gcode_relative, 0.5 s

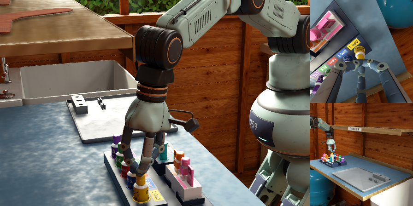R 576 396 106, 15 1 -99, 91 39 14, 0, tips 0 -4 144, 4 6 145, -7 5 145. Base. Camera 778 1164 512, -27 -91 -32, -96 29 -1

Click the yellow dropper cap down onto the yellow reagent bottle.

G91 G1 X-0.8 Y-9.3 Z33.7 A0.0 B0.0 C0.0 S0.6
M100 (thumb) 0.0 -22.2 16.9
M100 (index) 27.8 14.2 26.6
M100 (middle) -27.0 14.0 25.7
